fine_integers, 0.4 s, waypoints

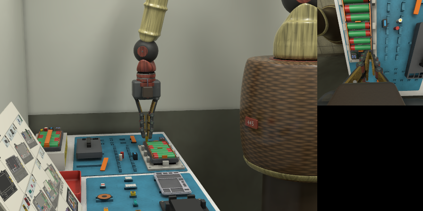R 413 -306 885, 0 0 -100, 97 -26 0, 6. Base. Camera 1009 1130 1270, -40 -90 -18, -91 41 0
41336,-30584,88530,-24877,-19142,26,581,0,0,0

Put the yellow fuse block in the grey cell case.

41382,-30606,87613,-24873,-19144,28,46,14,3,2
